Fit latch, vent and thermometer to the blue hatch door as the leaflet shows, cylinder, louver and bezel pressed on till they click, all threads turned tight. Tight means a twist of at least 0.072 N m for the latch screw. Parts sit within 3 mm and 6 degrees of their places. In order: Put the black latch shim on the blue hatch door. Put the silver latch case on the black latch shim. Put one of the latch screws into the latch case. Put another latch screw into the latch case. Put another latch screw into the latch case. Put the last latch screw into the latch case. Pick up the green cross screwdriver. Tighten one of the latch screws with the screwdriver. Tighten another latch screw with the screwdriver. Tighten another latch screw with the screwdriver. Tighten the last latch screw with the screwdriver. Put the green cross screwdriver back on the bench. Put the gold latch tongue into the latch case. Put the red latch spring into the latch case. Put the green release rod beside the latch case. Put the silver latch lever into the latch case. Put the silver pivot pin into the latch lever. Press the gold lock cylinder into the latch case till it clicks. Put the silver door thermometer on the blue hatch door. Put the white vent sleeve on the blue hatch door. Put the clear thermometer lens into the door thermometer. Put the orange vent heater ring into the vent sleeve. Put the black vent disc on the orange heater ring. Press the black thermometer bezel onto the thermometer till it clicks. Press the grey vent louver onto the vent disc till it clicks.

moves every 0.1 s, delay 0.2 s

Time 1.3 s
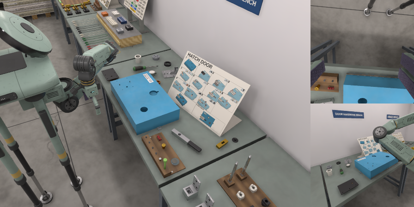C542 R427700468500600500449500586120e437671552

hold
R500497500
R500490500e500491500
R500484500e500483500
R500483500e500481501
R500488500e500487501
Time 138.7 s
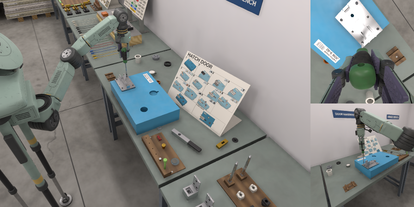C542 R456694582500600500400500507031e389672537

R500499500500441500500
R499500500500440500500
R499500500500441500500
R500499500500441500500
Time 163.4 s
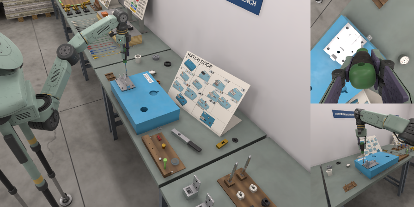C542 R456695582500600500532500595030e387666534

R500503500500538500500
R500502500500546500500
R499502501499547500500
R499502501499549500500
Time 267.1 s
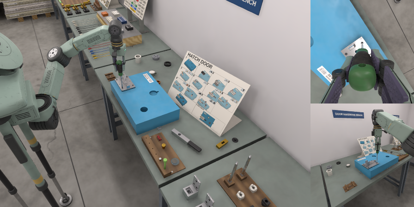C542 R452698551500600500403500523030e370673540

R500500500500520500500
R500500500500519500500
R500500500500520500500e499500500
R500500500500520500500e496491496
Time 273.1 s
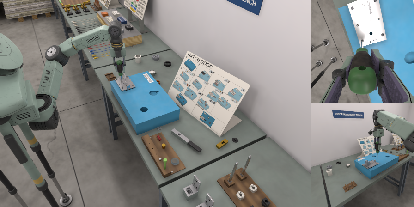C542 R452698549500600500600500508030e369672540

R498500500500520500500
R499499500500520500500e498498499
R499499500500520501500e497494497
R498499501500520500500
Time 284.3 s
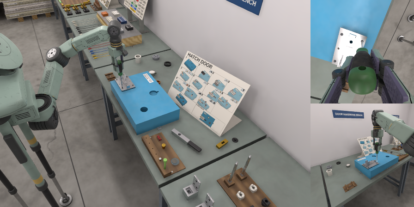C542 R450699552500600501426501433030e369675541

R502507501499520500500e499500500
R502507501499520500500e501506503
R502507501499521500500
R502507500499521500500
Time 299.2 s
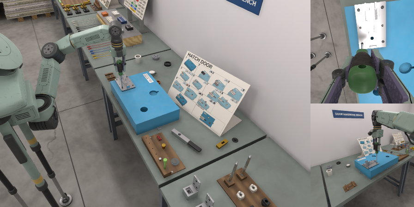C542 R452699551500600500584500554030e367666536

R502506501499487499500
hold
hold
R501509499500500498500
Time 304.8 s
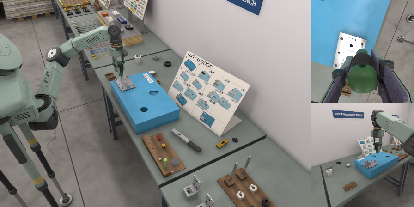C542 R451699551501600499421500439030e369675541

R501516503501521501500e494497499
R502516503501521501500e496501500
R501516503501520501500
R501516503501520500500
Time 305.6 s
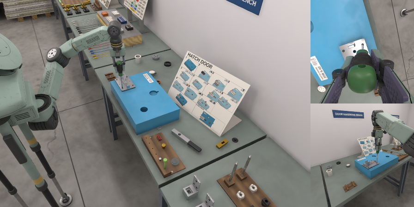C542 R451699551501600498400501496030e370676541

R501516503501521500500e494503501
R501516503501520500500
R502516503501521500500
R502516503501521500500
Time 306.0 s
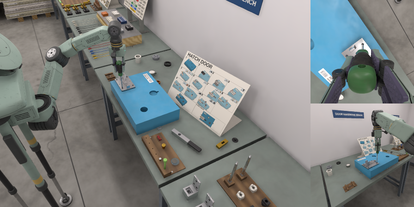C542 R451699551501600498403501526030e369674541

R502516503501520500500e496507503
R502516504501521500500e493499500
R502516504501521499500e493501501
R502516503501520499500e496507503
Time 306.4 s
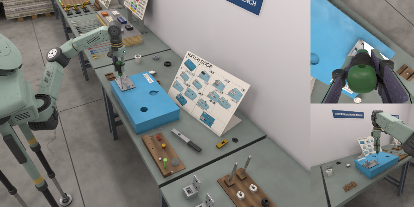C542 R451699551500600499416501554030e369674541

R502516503501521500500
R502516503501520500500
R502516503500512500500
hold
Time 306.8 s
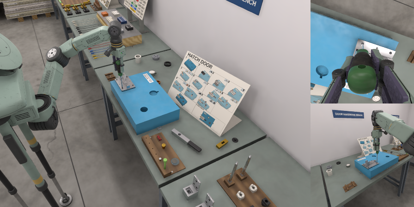C542 R451699551501600499436501576030e369675541

hold
R502513502501501500500
R502511503502497500500
R502510503502476500500
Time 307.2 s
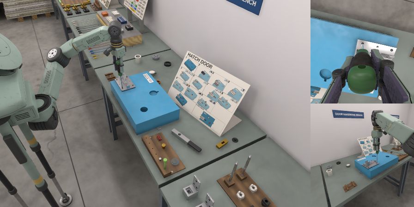C542 R451699551500600499438501578030e370675541

R501510502501453500500
R501510502501442500500
R501510502500441500500
R501510502500441500500e493486493
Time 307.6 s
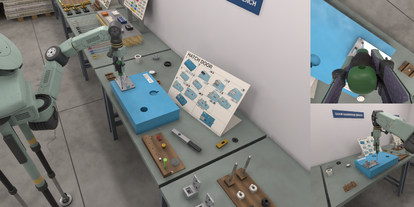C542 R452699551500600500405500532030e368671539

R501510502500441500500e494488494
R501510501500441500500e496497499
R501510501500440500500e497501501
R501510501500440499500e497503502
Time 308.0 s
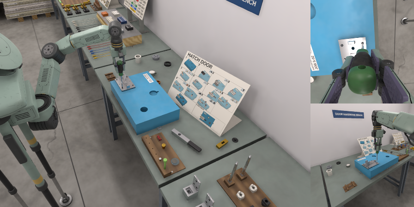C542 R452699551500600500416500446030e367666537

R501510502500442499500e498506503
R502510502500442499500e498504502
R502510502500442500500e498504502
R501510502500441500500e497502501
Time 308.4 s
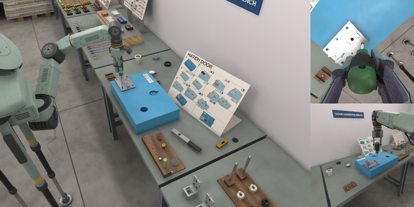C542 R452699551500600500490500401030e367666536

R500510501500440500500e497503502
R500510501499440500500e497502501
R501510501499442499500e498506503
R501510501499441499500e498504502
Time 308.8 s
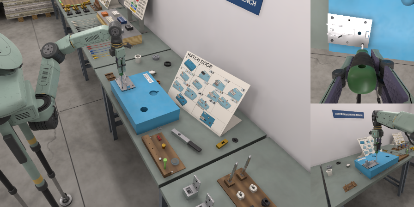C542 R452699551500600501572501430030e367665536

R502510501499440499500e499505503
R502510501499441499500e498504503
R502510501499441499500e498506504
R502510501499440498500e496504502
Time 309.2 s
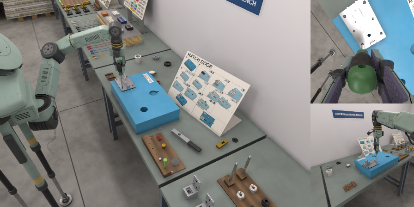C542 R451699551499600501599501511030e367665536

R502510501500445498500e496507503
R502510501500467498500e496507504
R503510501500488499500e497506504
Re497505503
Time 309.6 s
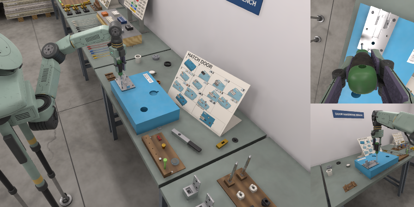C542 R451699551499600501566500575030e367666536

R502510502
hold
R502506502
R502502501
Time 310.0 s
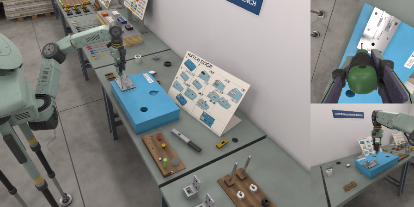C542 R452699551499600501564500577030e368666537

R502498501
R501495501
R501495500
R500498500
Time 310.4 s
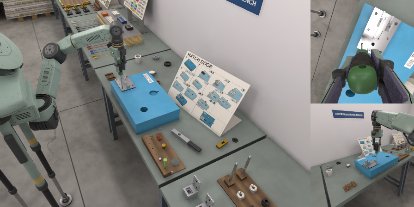C542 R452698552499600500564500577030e368666536

hold
hold
R499499499499500500500
R498499499
R498503500
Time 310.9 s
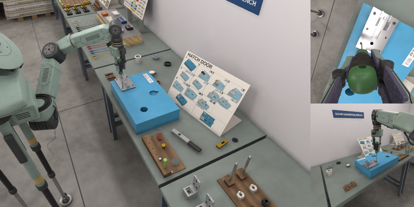C542 R452698552500600501564499577030e368666536

R499506500499504500500
R500505500499523500500
R501502500500543500500
R501502499500553500500
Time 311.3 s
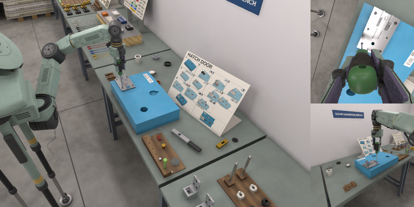C542 R451699552500600500569500572030e367667537

R500501500500555499500
R500501500499554499500
R501501500499553500500
R501501499500554500500e501503501
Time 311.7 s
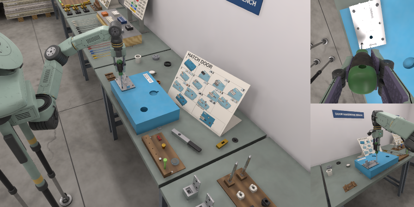C542 R451699551500600500600500501030e369673540

R500501499500555500500
R500501499500555500500e500500500
R500501500499555500500e500500500
R500501500499553500500e499499499
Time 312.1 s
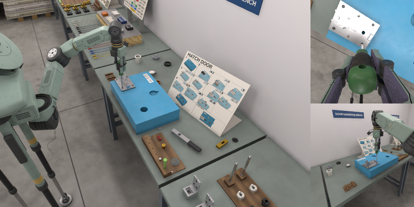C542 R452699551500600500568500427030e370675541

R500501499500554500500e500500500
R500501499500554500500
R499501500500554500500e499500500
R499501500500555500500
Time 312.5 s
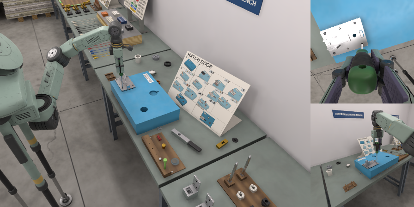C542 R452699551500600500493500400030e370675541

R499501500500551500500e499500500
R500501500500532500500
hold
hold
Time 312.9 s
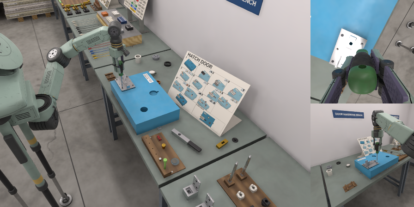C542 R451699551501600500429500429030e369675541

hold
R500501500500508500500
R500501500500516500500
R500501500500519500500e500499500
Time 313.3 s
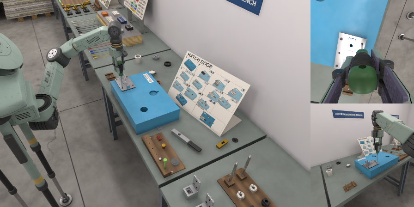C542 R451699551501600499422500437030e369675541

R500501500500519500500e497491496
R500501500500519500500
R500501500500519500500
R500501500500518500500
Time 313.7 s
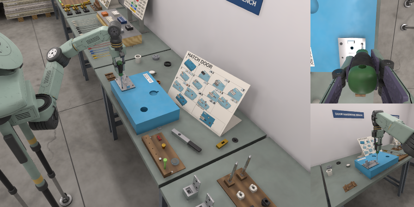C542 R451699551501600499409500459030e369674541

R500501500500519500500
R500501500500519500500
R500501500500518500500e499496499
R500501500500519500500e496490496
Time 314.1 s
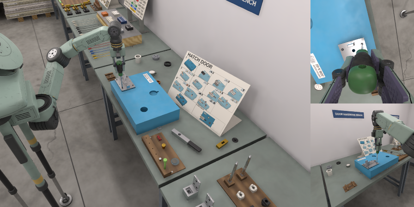C542 R451699551500600499400500491030e369676541

R500501500500519500500
R500501501500519500500
R500501501500519500500
R500501501500518500500
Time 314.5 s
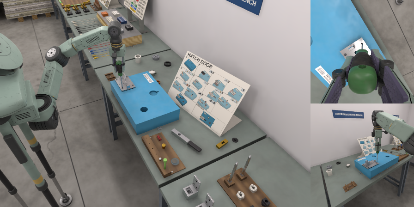C542 R451699551500600500402500520030e369674541

R500501500500519500500
R500501500500519500500e497495498
R500501500500519500500e496491496
R500501500500519500500
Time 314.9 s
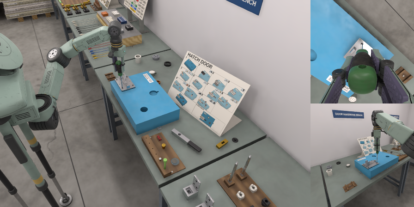C542 R451699551500600499412501547030e369675541

R501501500500519500500
R500501501500519500500
R500501501500518499500
R500501500500511500500
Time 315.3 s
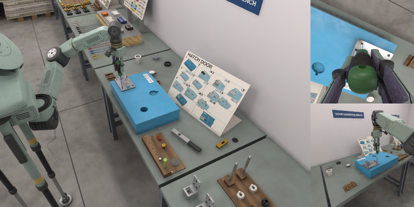C542 R451699551500600500429500571030e369675541

R501501500
hold
hold
R500496500
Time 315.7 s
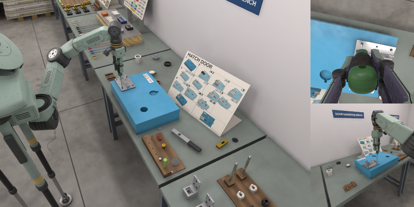C542 R451699551500600499440500580030e370676541

R500492500500495499500
R500492499500475500500
R500496499500453500500
R501499500500443500500
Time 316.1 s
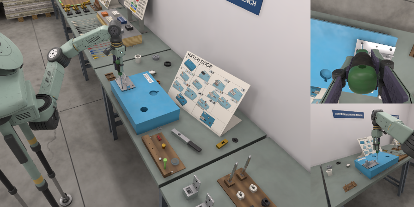C542 R451697551501600499433501574030e370674540

R500500500500442500500e494482491
R500499500500442500500
R500499500500441500500
R501500500500441500500e499495497
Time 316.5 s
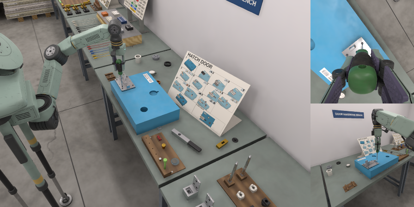C542 R451697551500600500400500500030e367667537

R501500500500441500500e500499500
R501500500500442500500e501500500
R500499500500442500500e501502501
R500499501500442500500e500500500
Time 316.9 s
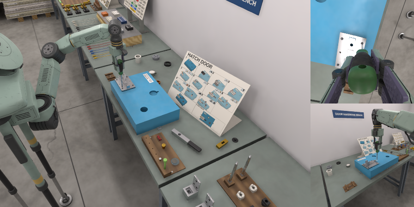C542 R452697551500600500430500428030e367665536

R501500501499440500500e500499500
R500500500499441500500e500498499
R500500500500441500500e501502501
R500499501500441501500e500500500
